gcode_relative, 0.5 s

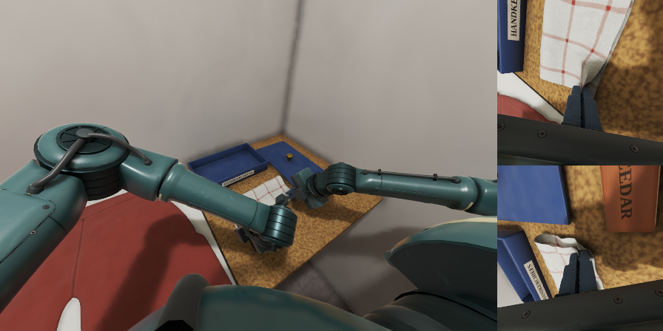R 430 -275 824, 55 19 -81, -77 -27 -58, 2. L 362 -81 825, 55 20 -81, -77 -27 -58, 2. Base. Head -17 40. Camera 111 -25 1271, 73 -22 -64, -29 -96 0

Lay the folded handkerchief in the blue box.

T1 G91 G1 X-2.2 Y-1.1 Z4.0 A-0.4 B0.9 C0.0 S16.1
T2 G91 G1 X-2.3 Y-1.1 Z4.5 A0.0 B0.8 C0.0 S16.1
